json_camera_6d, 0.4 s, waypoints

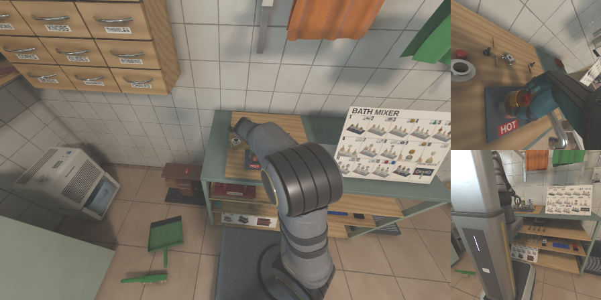R 136 -5 719, -1 63 77, 80 -46 39, 34, tips 12 15 105, 17 62 105, 3 62 105. Base. Camera 1405, 0 -63 -77
{"arm": {"position": [0.136, -0.005, 0.719], "rotation": [-0.605, -0.619, 0.500, 0.796, -0.464, 0.389], "gripper": 0.034, "thumb": [0.012, 0.015, 0.105], "index": [0.017, 0.062, 0.105], "middle": [0.003, 0.062, 0.105]}, "base": [0.000, 0.000, 0.000]}

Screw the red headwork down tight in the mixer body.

{"arm": {"position": [0.138, -0.004, 0.718], "rotation": [0.308, -0.736, 0.603, 0.951, 0.242, -0.191], "gripper": 0.019, "thumb": [0.015, 0.043, 0.096], "index": [0.017, 0.044, 0.100], "middle": [0.003, 0.052, 0.103]}, "base": [0.000, 0.000, 0.000]}
